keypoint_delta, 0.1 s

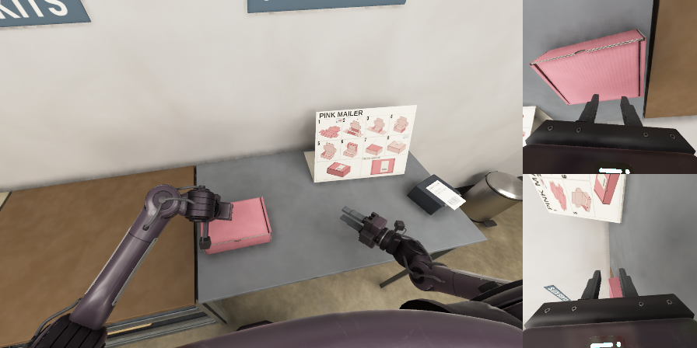R 294 674 373, -65 21 73, 10 98 -19, 32. L -134 627 349, 4 91 40, -100 0 9, 40. Base. Head -12 50. Camera 772, 0 77 63, 100 0 0

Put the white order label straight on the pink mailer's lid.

R502501500501500500501500500 L502500500 B492475502
